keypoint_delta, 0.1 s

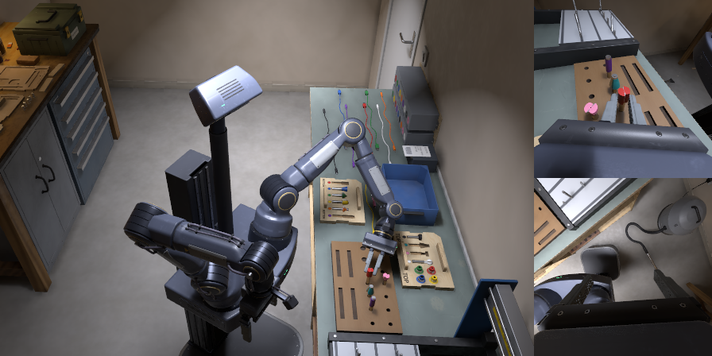R -17 1068 684, 0 100 0, -52 0 -85, 110. L 355 1345 1050, -37 53 -76, -90 -1 43, 19. Base. Camera 1426, 0 66 75, 100 0 0

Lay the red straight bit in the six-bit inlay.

R500500500499500500499500500 L498480509508502497498503504 B500500500
